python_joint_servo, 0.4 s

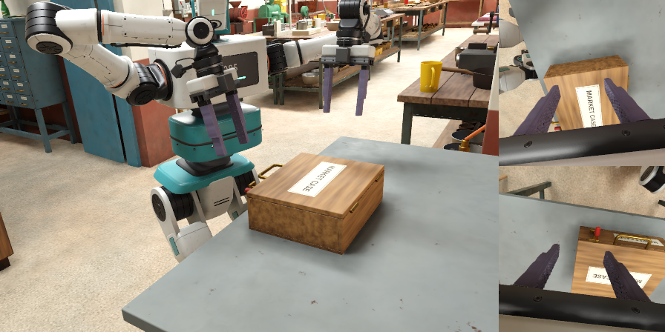R joints 142 48 -118 128 -67 72 52, 377 -163 213, 24 9 -97, -34 94 0, 80. L joints 107 52 -81 112 110 -95 -6, 407 178 229, 7 -19 -98, 94 34 0, 80. Torso joints 301. Base. Camera 1154 -669 538, -75 53 -38, 60 80 -6
right.servo_j([2.481, 0.835, -2.052, 2.238, -1.175, 1.261, 0.906])
right.gripper.move(0.080)
left.servo_j([1.872, 0.910, -1.409, 1.956, 1.925, -1.664, -0.105])
left.gripper.move(0.080)
torso.move(0.301)
base.move(0.000, 0.000, 0.000)

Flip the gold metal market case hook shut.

finish()
